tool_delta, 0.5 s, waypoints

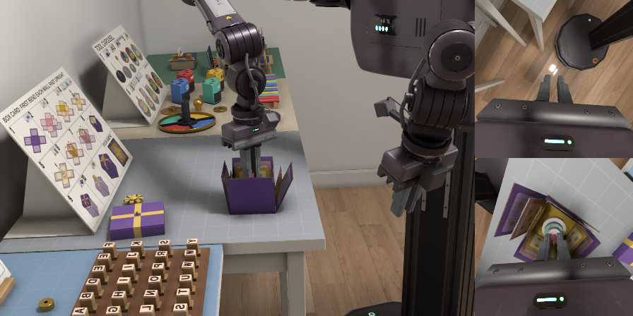R 0 495 1146, 0 100 1, -81 0 -58, 11. L 244 437 845, -10 94 34, 89 -6 45, 12. Base. Camera 568, -2 37 93, 100 6 0

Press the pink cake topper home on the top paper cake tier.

R500500508500501500489 L500500500500500500500 B500500500
